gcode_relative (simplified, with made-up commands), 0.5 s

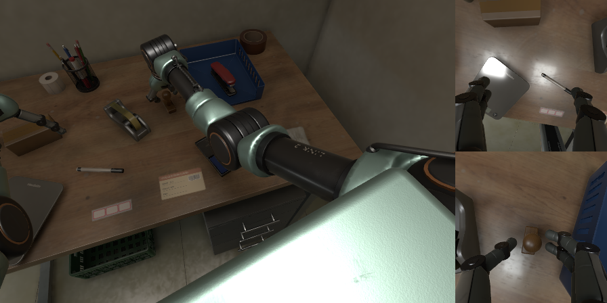R 752 -135 68, 41 -1 -91, 23 -97 11, 45, tips 0 -32 145, 12 31 146, -12 31 146. L 657 238 160, 0 0 -100, 0 -100 0, 126, tips 0 75 145, 12 -74 147, -12 -74 147. Camera 118 -33 647, 48 -26 -84, -47 -88 0

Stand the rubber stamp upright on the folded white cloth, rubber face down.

T1 G91 G1 X0.2 Y0.5 Z-4.2 A0.0 B0.0 C0.0 S37.5
T1 M100 (thumb) 0.0 4.3 -0.1
T1 M100 (index) 0.0 -4.9 -0.1
T1 M100 (middle) 0.0 -5.3 -0.1
